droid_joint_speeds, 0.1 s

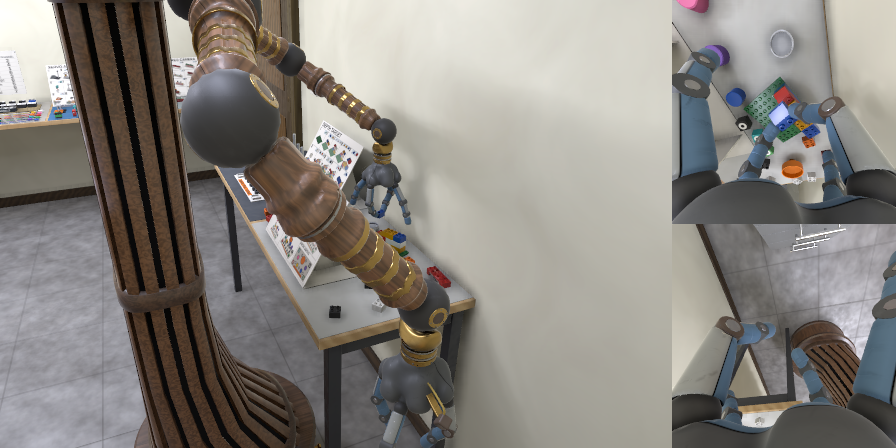R joints 106 82 -141 97 70 -42 -122, 257 -690 118, -1 0 -100, -59 81 0, 41, tips 0 -31 179, 146 0 157, 0 30 179, -145 0 159. L joints 39 64 -116 88 63 -66 -92, 623 155 126, -1 1 -100, 89 46 -1, 24, tips 0 22 178, 115 0 177, 0 -22 178, -116 0 177. Torso joints 614. Base. Camera -112 -1227 864, 34 82 -45, 92 -38 0

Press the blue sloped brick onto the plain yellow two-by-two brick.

[0.00, 0.01, 0.00, 0.01, -0.01, 0.00, 0.01, 0.79, 0.000, 0.000, 0.000, 0.000, 0.000, 0.000, 0.000, 0.000, 0.000, 0.000, 0.000, 0.000, -0.42, -0.09, 0.16, -0.38, 0.09, 0.02, -0.23, 0.95, 0.000, 0.000, 0.000, 0.000, 0.000, 0.000, 0.000, 0.000, 0.000, 0.000, 0.000, 0.000, -0.001, 0.000, 0.000, 0.00]
